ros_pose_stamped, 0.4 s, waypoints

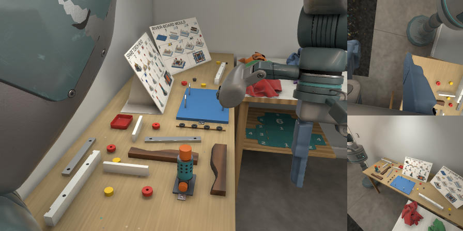R 398 -274 275, -28 0 -96, 0 100 0, 90. Base. Camera -18 -159 598, 85 22 -48, 25 -97 0
pose: {position: {x: 0.3976, y: -0.2738, z: 0.2747}, orientation: {x: -0.001, y: -0.990, z: -0.002, w: 0.140}}
gripper: {position: 0.0900}
base: {forward: 0.0000, left: 0.0000, turn_left: 0.000}

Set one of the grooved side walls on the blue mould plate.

pose: {position: {x: 0.3958, y: -0.2741, z: 0.2758}, orientation: {x: -0.001, y: -0.982, z: -0.003, w: 0.191}}
